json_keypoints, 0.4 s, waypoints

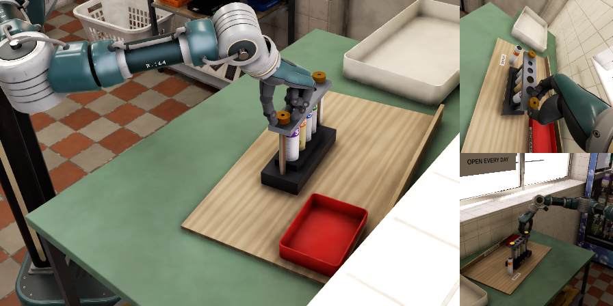R 604 -385 181, -1 -1 -100, 82 57 -2, 25, tips 16 26 124, 24 66 125, 6 66 125, -10 43 56, -22 42 51. Base. Camera 530 -1220 748, -3 79 -61, 100 -1 -5
{"arm": {"points": [606.0, -384.1, 300.8, 585.9, -397.8, 181.2, 622.8, -372.5, 180.4], "thumb": [15.7, 25.9, 124.5], "index": [23.7, 65.6, 124.9], "middle": [5.9, 65.5, 125.1], "ring": [-10.0, 43.0, 56.0], "little": [-21.7, 41.7, 51.2]}, "base": [0.0, 0.0, 0.000]}

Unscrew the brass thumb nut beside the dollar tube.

{"arm": {"points": [606.4, -383.9, 301.3, 578.9, -381.7, 181.7, 630.1, -387.5, 181.0], "thumb": [15.8, 23.5, 124.5], "index": [23.6, 69.6, 124.9], "middle": [6.0, 70.2, 125.2], "ring": [-10.0, 42.4, 59.0], "little": [-21.7, 40.2, 53.7]}}
